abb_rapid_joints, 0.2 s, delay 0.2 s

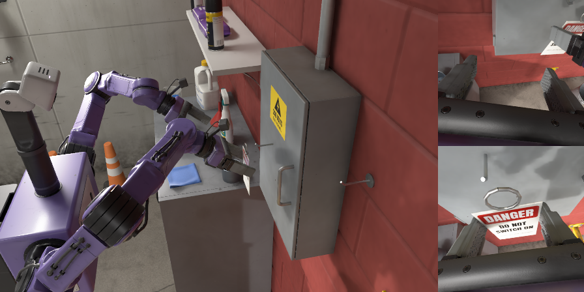R joints 139 14 66 95 59 78 62, 587 10 1293, 82 -1 -57, 0 -100 0, 75. L joints 154 61 65 124 71 76 30, 492 170 1330, 77 -21 -60, -26 -97 0, 94. Torso joints 817. Camera 396 -816 1918, 12 82 -55, 98 -17 -5
T_ROB_R: MoveAbsJ [139.4,13.9,66.4,95.2,59.0,78.1,62.4], vmax, fine, tool0;
T_ROB_R: g_MoveTo 75.4;
T_ROB_L: MoveAbsJ [154.0,60.7,64.9,124.4,71.4,75.5,30.3], vmax, fine, tool0;
T_ROB_L: g_MoveTo 94.0;
Set_torso [817.2];

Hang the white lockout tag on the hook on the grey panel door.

T_ROB_R: MoveAbsJ [137.9,10.0,66.9,91.2,58.9,78.0,62.6], vmax, fine, tool0;
T_ROB_R: g_MoveTo 73.0;
T_ROB_L: MoveAbsJ [154.0,60.8,64.9,124.4,71.5,75.5,30.3], vmax, fine, tool0;
